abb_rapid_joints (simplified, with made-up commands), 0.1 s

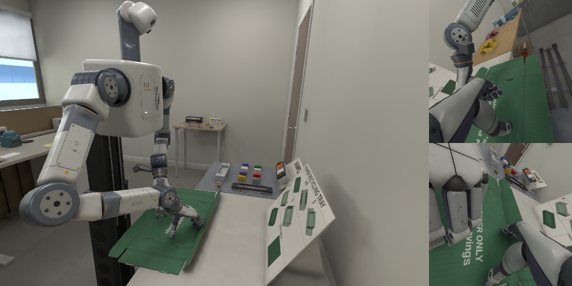R joints 5 44 -62 113 21 -40 5, 291 -85 19, -1 -1 -100, 52 85 -1, 96, tips 15 -12 123, 21 105 124, 4 106 125, -12 107 122, -28 103 103. L joints -17 30 -64 120 -10 -43 13, 155 -38 52, 2 -12 -99, -52 84 -11, 63, tips 15 -9 124, 21 -87 125, 5 -85 125, -12 -86 122, -27 -85 110. Torso joints 865. Base. Camera 558 -808 588, -20 94 -26, 98 21 3
T_ROB_R: MoveAbsJ [4.7,43.6,-61.7,113.2,21.3,-40.1,4.9], v10, fine, tool0;
T_ROB_R: g_MoveTo 96.0;
T_ROB_R: Set_thumb [15.2,-12.2,123.0];
T_ROB_R: Set_index [21.5,105.4,124.3];
T_ROB_R: Set_middle [4.2,106.5,125.5];
T_ROB_R: Set_ring [-12.2,106.6,121.7];
T_ROB_R: Set_little [-27.6,102.5,103.2];
T_ROB_L: MoveAbsJ [-17.0,29.5,-64.0,120.2,-9.5,-43.4,13.1], v10, fine, tool0;
T_ROB_L: g_MoveTo 62.9;
T_ROB_L: Set_thumb [15.2,-8.5,124.2];
T_ROB_L: Set_index [20.9,-87.4,125.5];
T_ROB_L: Set_middle [4.5,-85.4,125.3];
T_ROB_L: Set_ring [-12.3,-85.8,121.5];
T_ROB_L: Set_little [-26.9,-85.3,110.3];
Set_torso [864.8];
Set_base [0.0,0.0,0.0];

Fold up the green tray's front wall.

T_ROB_R: MoveAbsJ [4.7,42.5,-62.2,110.2,21.2,-38.2,4.1], v150, fine, tool0;
T_ROB_R: Set_thumb [15.5,-11.8,123.4];
T_ROB_R: Set_index [21.5,105.5,124.4];
T_ROB_R: Set_middle [4.3,106.6,125.5];
T_ROB_R: Set_ring [-11.9,107.6,121.6];
T_ROB_R: Set_little [-28.0,104.8,101.8];
T_ROB_L: MoveAbsJ [-19.7,30.7,-64.4,118.5,-12.9,-35.8,13.4], v150, fine, tool0;
T_ROB_L: g_MoveTo 55.8;
T_ROB_L: Set_thumb [15.0,-12.8,124.1];
T_ROB_L: Set_index [20.9,-83.0,125.5];
T_ROB_L: Set_middle [4.0,-81.0,125.3];
T_ROB_L: Set_ring [-12.3,-81.4,121.5];
T_ROB_L: Set_little [-27.7,-86.3,109.3];
Set_base [0.0,-0.1,0.0];
